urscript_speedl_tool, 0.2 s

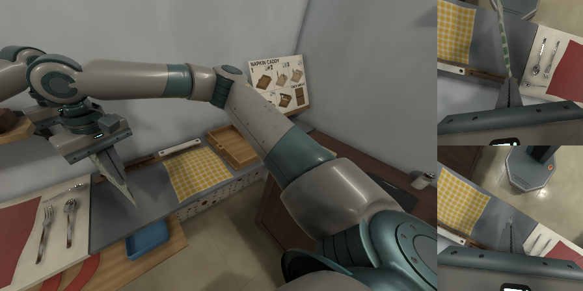R -265 335 277, 1 100 0, -58 0 -81, 2. L -437 334 399, 0 100 0, -58 0 -81, 2. Base. Camera 532, 0 62 79, 100 0 0

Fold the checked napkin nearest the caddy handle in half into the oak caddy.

speedl(in_tool([0.000, 0.000, 0.000, 0.00, 0.00, 0.00]), a=5) # right
rq_move(255) # right
speedl(in_tool([0.000, 0.000, 0.000, 0.00, 0.00, 0.00]), a=5) # left
rq_move(244) # left
set_base([0.000, 0.000, 0.00])
